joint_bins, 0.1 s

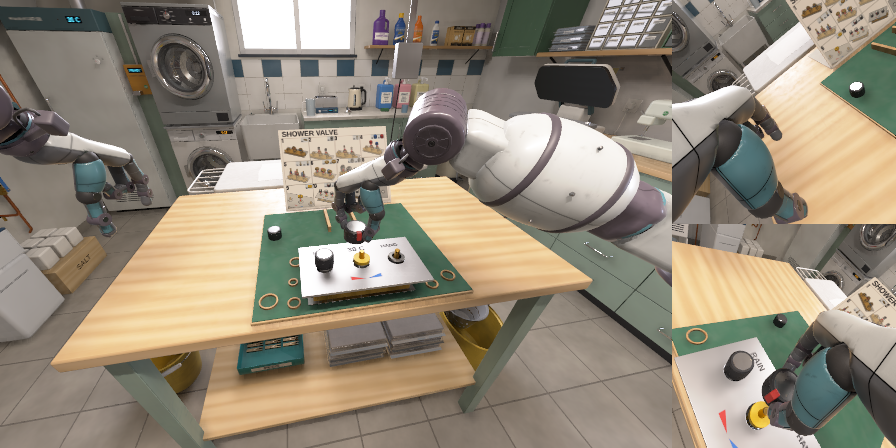R joints 106 54 -60 122 74 -76 28, 669 -134 180, 1 1 -100, 81 59 1, 26, tips 21 27 153, 22 90 154, 9 56 78. L joints 101 61 -45 113 69 -87 34, 724 312 236, 1 -1 -100, -99 16 -1, 58, tips 22 -4 153, 22 -112 154, 9 -54 93. Torso joints 389. Base. Head -10 33. Camera 238 -16 479, 83 -14 -54, -17 -99 0

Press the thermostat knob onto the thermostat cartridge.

127 130 128 130 127 128 129 23 128 128 128 128 128 128 128 128 128 128 128 128 128 128 128 128 125 128 128 128 128 128 128 128 128 128 128 128 128 128 128 128
